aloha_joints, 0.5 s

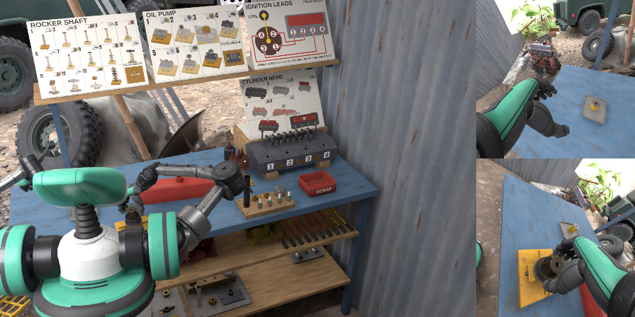R joints 122 47 -117 109 112 -41 -15, 486 -66 108, 0 -1 -100, 40 91 -1, 63, tips 15 8 124, 22 86 126, 4 86 125, -13 86 122, -28 88 109. L joints 92 63 -57 131 58 -108 118, 482 228 263, 40 -26 -88, -55 -83 0, 76, tips 15 -1 124, 21 -92 126, 4 -92 125, -12 -93 122, -27 -93 108. Torso joints 229. Base. Camera -976 -265 1186, 85 -13 -51, -15 -99 0
[1.611, 1.106, -1.003, 2.279, 1.012, -1.889, 2.061, 0.79, 0.015, -0.001, 0.124, 0.021, -0.092, 0.126, 0.004, -0.092, 0.125, -0.012, -0.093, 0.122, -0.027, -0.093, 0.108, 2.135, 0.819, -2.044, 1.896, 1.953, -0.714, -0.257, 0.65, 0.015, 0.008, 0.124, 0.022, 0.086, 0.126, 0.004, 0.086, 0.125, -0.013, 0.086, 0.122, -0.028, 0.088, 0.109, 0.229, 0.000, 0.000, 0.000]

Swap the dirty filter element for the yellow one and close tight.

[1.613, 1.105, -1.002, 2.278, 1.014, -1.891, 2.060, 0.79, 0.015, -0.002, 0.124, 0.021, -0.092, 0.125, 0.004, -0.093, 0.125, -0.013, -0.093, 0.122, -0.027, -0.094, 0.108, 2.296, 0.723, -2.160, 2.095, 1.269, -0.826, 1.099, 0.65, 0.015, 0.008, 0.124, 0.022, 0.086, 0.126, 0.004, 0.086, 0.125, -0.013, 0.086, 0.122, -0.028, 0.088, 0.109, 0.228, 0.000, 0.000, 0.000]
